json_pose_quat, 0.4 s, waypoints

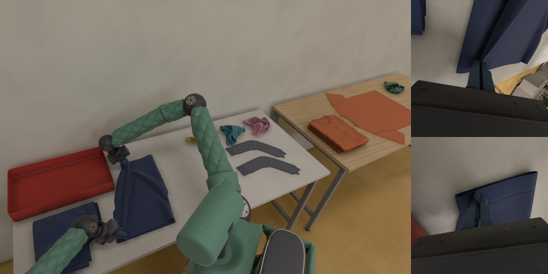R 752 -471 824, -25 -32 -91, -57 -71 41, 6. L 512 -88 823, -39 -48 -79, -49 -61 62, 3. Base. Camera 12 408 1990, 24 -73 -65, -92 -38 9
{"right": {"position": [0.752, -0.471, 0.824], "rotation": [0.197, 0.923, -0.324, -0.069], "gripper": 0.006}, "left": {"position": [0.512, -0.088, 0.823], "rotation": [0.307, 0.892, -0.315, -0.108], "gripper": 0.003}, "base": [0.000, 0.000, 0.000]}

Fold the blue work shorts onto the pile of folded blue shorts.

{"right": {"position": [0.751, -0.472, 0.829], "rotation": [0.196, 0.923, -0.324, -0.069], "gripper": 0.018}, "left": {"position": [0.511, -0.087, 0.829], "rotation": [0.307, 0.892, -0.314, -0.109], "gripper": 0.024}}
